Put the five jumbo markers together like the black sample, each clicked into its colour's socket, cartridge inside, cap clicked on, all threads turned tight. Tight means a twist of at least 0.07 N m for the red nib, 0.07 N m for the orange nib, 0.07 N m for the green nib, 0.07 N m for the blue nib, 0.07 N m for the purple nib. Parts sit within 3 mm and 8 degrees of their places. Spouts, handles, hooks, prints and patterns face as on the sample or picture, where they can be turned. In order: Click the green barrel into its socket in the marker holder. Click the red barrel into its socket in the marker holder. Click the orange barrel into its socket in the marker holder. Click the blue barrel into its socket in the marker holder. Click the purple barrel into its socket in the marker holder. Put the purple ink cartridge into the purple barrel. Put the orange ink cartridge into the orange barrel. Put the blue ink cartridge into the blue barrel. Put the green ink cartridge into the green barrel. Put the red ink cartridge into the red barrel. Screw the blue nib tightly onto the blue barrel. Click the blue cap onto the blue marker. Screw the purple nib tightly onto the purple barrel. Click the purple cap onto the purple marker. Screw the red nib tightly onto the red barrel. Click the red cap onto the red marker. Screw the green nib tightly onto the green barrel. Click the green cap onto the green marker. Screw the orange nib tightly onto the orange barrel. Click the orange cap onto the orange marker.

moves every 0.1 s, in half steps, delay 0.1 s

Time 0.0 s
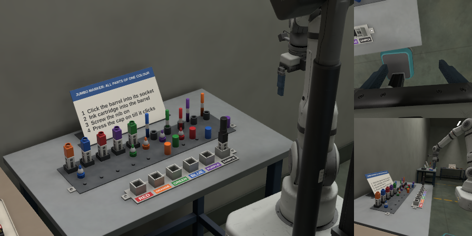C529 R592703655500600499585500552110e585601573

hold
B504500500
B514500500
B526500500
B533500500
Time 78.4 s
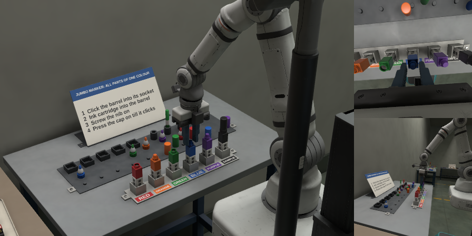C529 R507732623501600500581499558026e552602581

hold
hold
hold
hold
hold
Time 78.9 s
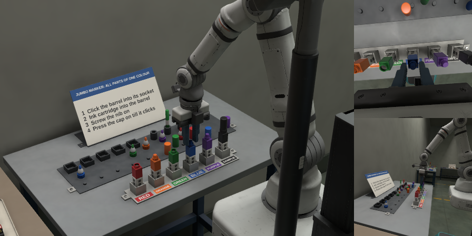C529 R507732623501600500581499558026e552602581

R500476503
R496450510
R489430536
R480434563
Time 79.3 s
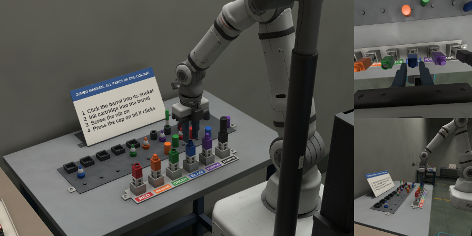C529 R507727623501600500581499558026e554601579

R469452591
R465474603
R462494609
R464504611
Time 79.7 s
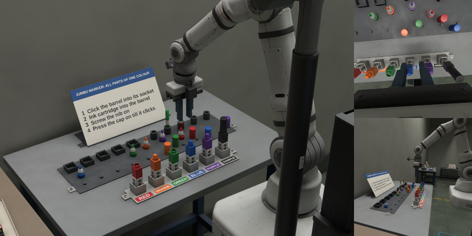C529 R502717639501600500581500558026e552603584

R464512608
R464518608
R464526605
R465534601
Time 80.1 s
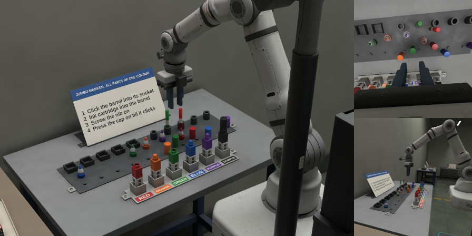C529 R494719661501600499581500558026e543611599

R474542579
R483544555
R491536527
R495526512
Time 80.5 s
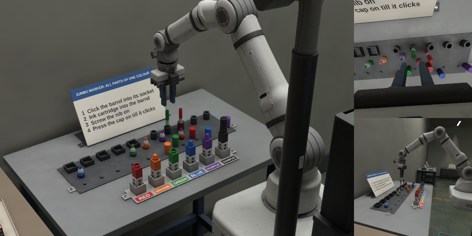C529 R489728678501600499581500558026e536623613

hold
R500504500
hold
hold
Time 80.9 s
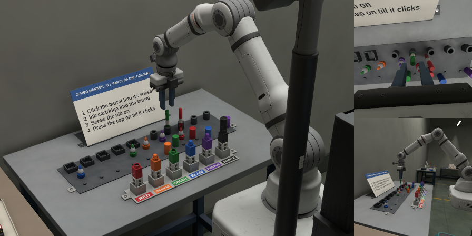C529 R488731679501600500581500558026e535624614

hold
R500510500
R501520499
R501524499
R499520499
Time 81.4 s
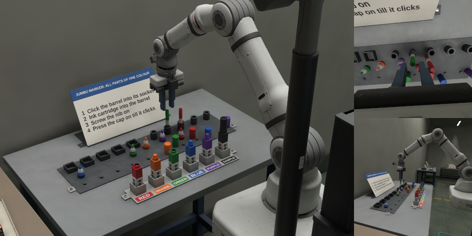C529 R488733679501600500581500558026e534625615

R499512499
R500506500
hold
R500498500500500500484
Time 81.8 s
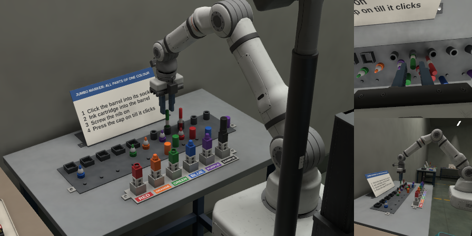C529 R488735679501600500581500558026e534626615

hold
hold
hold
hold
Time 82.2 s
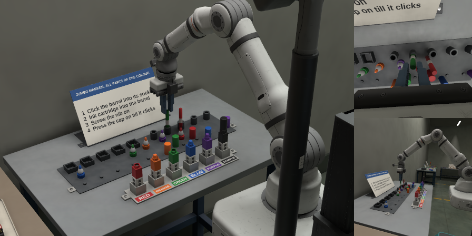C529 R488735679501600500581499558012e534626615

hold
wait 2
R500476500
R501450499
R501418496
